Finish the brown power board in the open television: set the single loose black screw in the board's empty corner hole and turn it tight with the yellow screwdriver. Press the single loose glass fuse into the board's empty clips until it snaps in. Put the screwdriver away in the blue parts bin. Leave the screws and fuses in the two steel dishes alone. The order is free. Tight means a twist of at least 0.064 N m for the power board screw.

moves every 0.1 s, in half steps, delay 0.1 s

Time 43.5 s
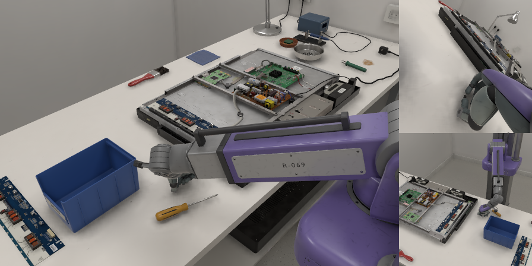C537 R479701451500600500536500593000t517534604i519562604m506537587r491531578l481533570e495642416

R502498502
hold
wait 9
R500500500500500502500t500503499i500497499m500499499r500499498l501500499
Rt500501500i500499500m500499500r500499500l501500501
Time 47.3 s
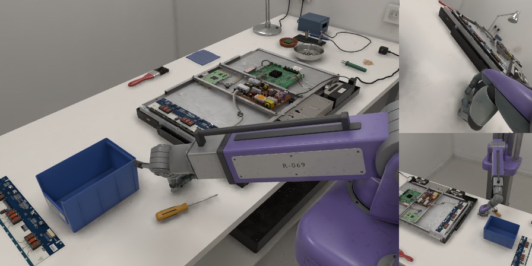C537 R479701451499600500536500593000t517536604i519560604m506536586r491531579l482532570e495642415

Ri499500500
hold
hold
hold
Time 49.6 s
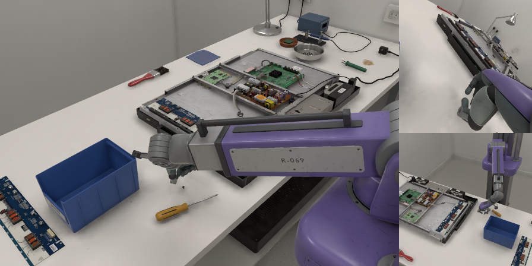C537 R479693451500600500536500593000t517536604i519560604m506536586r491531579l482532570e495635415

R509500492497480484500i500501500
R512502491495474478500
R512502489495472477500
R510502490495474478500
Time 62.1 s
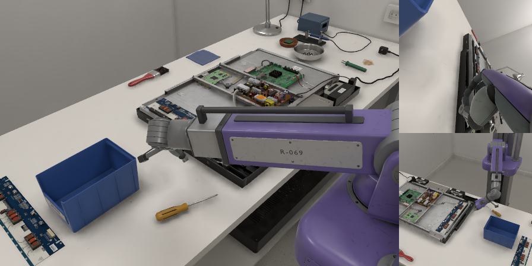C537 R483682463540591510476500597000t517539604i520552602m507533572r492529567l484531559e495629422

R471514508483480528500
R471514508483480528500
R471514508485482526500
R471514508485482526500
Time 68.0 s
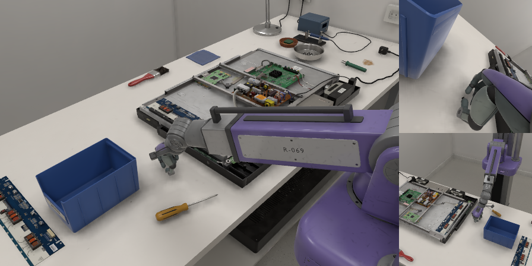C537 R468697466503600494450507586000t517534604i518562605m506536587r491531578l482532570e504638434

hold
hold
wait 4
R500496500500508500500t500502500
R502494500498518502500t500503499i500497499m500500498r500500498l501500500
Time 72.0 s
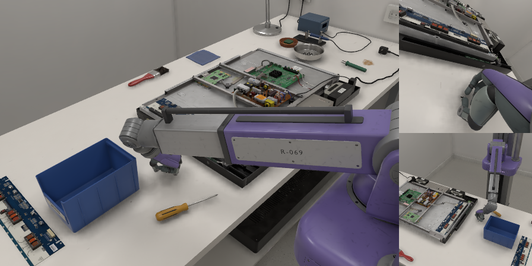C537 R468698465482598513594513531000t518536604i519559604m506536587r491531579l482533571e474639436

R502498500
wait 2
R502502502500502500500t500499500i499502500
R503508503t500497500i499503500
R503510503500502502500
R502508502
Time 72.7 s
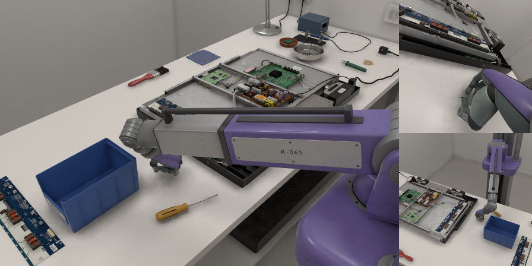C537 R468699465482598513594513530000t518535604i518561604m506536587r491531579l482533571e474640436

R502506500
R502504500
hold
hold
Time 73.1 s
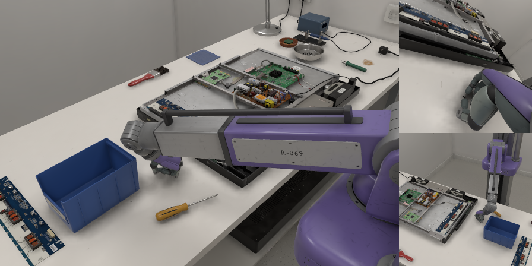C537 R468700465481597513594514530000t518534604i518562604m506536587r491531579l482533571e474641436

hold
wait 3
R504500499509498502500
R504500499515496503500
R504500499511496504500
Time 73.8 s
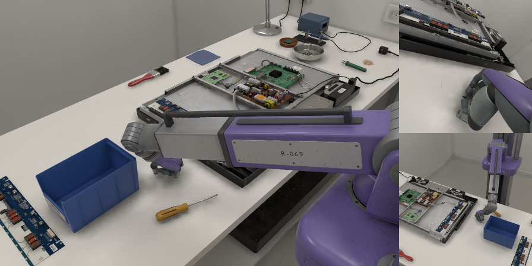C537 R468701465480596519594513533000t518534604i518562604m506536587r491531579l482533571e475642434

hold
hold
hold
R502500500
hold
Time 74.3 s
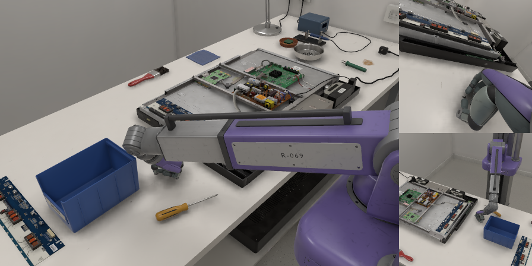C537 R468701465479596520593514533000t518534604i518562604m506536587r491531579l482533571e476643433

R502500500
R502500502502500500500
R502502502
hold
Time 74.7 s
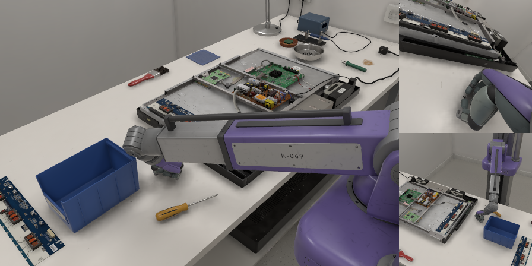C537 R468701466479596521593513533000t518534604i519561604m506536587r491531579l482533571e476643432

R502498500i500501501
hold
hold
hold
hold
Ri499502501
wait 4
Rt500503500i500498500
Rt500505500i501496500
hold
Ri501496499
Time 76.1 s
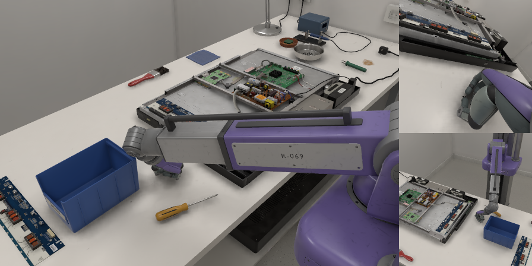C537 R468701465479596520593513533000t518538604i519558604m506536587r491531579l482533571e476643432

Rt500502500i501495499
hold
Rt500502500i500496499
Rt500499499i500499499
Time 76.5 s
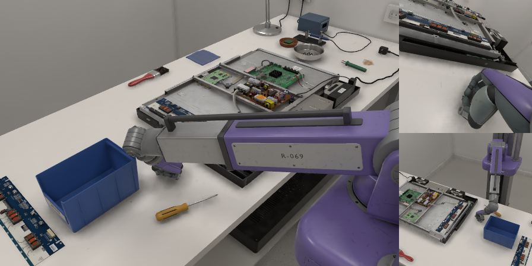C537 R468701465479596521593513533000t518539604i520554603m506536587r491531579l482533571e476643432

R502500502t500501498i500498498m500500498r500500497l501499499
Rt500502498i500497498m500498496r500499496l501499496
R500500500t500504498m500498496l502499496
R500500500m500498496r500499496l502499496
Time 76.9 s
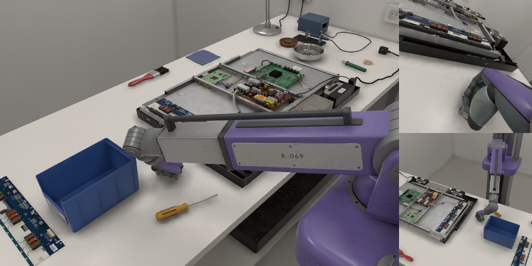C537 R468701465479596521593513533000t518539604i520554602m507535584r491531576l482532567e476643432

Ri501497498m500498496r500499496l502500496
Rm500498496r500499496l501499496
Rm500499496r500499496l501499496
Ri500497499m500499496r500499496l501500497
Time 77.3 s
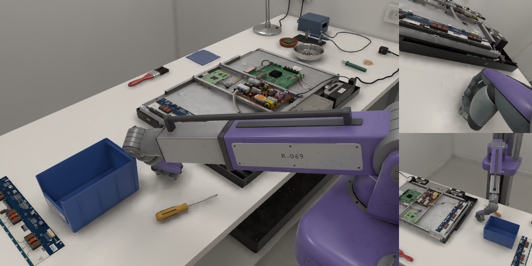C537 R468701465479596521593513533000t518539604i520554602m507533579r492529571l483530562e476643432

hold
Rm500499496r500499496l500501498
R502502502
hold
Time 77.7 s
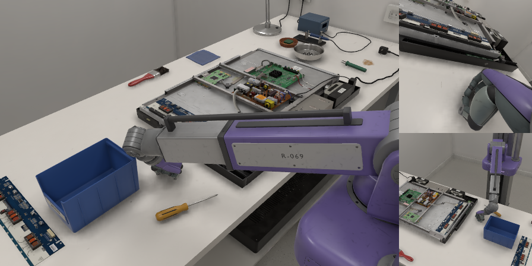C537 R468702466479596521593513533000t517539604i520554603m507532575r492528568l483531559e476643432

Rm500501498r500500497
hold
hold
R500496500
R500492500
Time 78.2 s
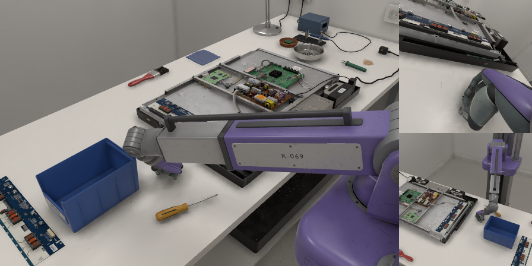C537 R468701465479596521593513533000t517539604i520554603m507533573r492528567l483531559e476643432

R502486502
R502484502
R502488500t501505497r500501498
R502494500t501503499i501497498
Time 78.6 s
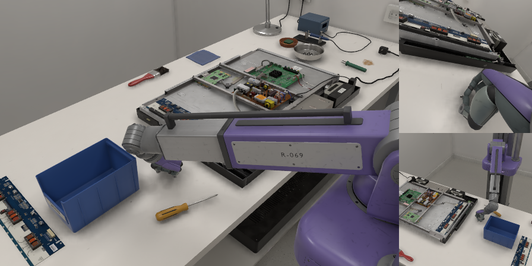C537 R468699466479596520593513533000t518541603i520552602m507533573r492529567l483531559e476641432

hold
Rr500501498
Rt500503499i500497498
hold
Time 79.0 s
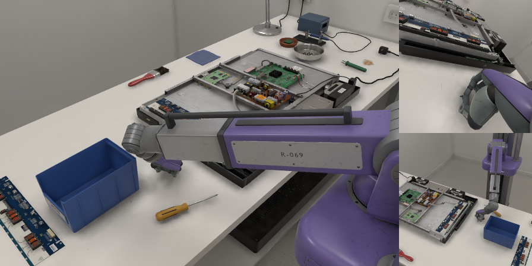C537 R468699466479596520593513533000t518541603i520552602m507533573r492530566l483531559e476641432

Rr499500498
Rt500501499i500499499m500500501r499500500l501500502
Rm500500503r499500501l501500503
Rm500500504r500500502l501500504
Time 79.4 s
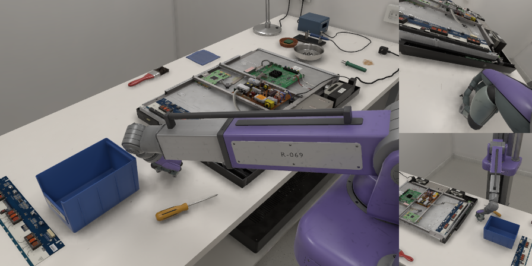C537 R468699466479596521593513533000t517540603i520552602m507533575r492530567l483531560e476641432

Rr500500502
Rm500501502l500500503
hold
Rm500501501
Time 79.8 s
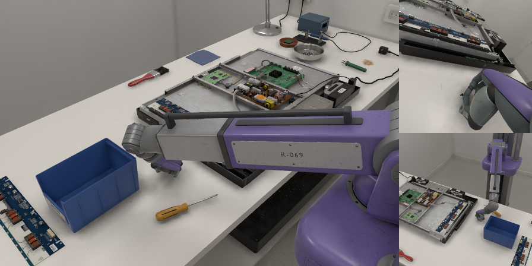C537 R468699466479596521593513533000t517540603i520552602m507533577r492530570l483531562e476641432

hold
Rm500500501
hold
hold
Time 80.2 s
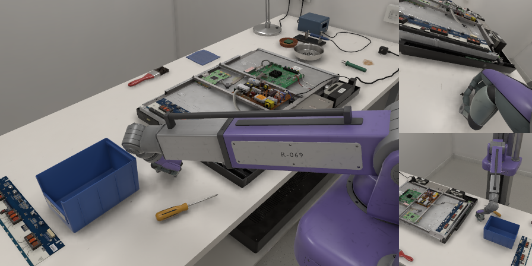C537 R468699466479596520593513533000t517540603i520552602m507534578r492530570l482531563e476641432

hold
hold
hold
hold
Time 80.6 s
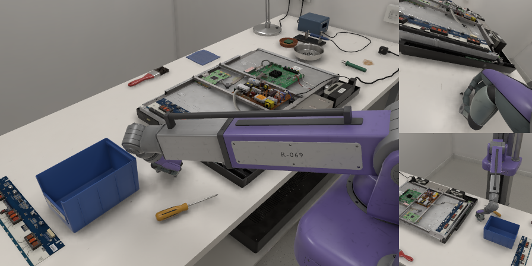C537 R468699466479596521593513533000t517540603i520552602m507533578r492530570l482531563e476641432

hold
hold
hold
hold
